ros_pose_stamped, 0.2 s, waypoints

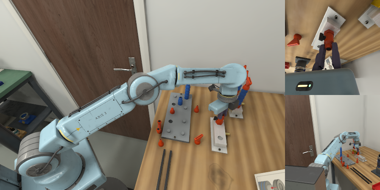R 734 -246 94, -2 -15 -99, 99 -10 0, 18. Camera 263 -406 633, 35 64 -69, 81 -57 -12
pose: {position: {x: 0.7342, y: -0.2460, z: 0.0938}, orientation: {x: 0.741, y: 0.667, z: -0.059, w: 0.051}}
gripper: {position: 0.0176}

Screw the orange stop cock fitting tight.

pose: {position: {x: 0.7364, y: -0.2445, z: 0.0948}, orientation: {x: 0.738, y: 0.671, z: -0.059, w: 0.051}}
gripper: {position: 0.0278}
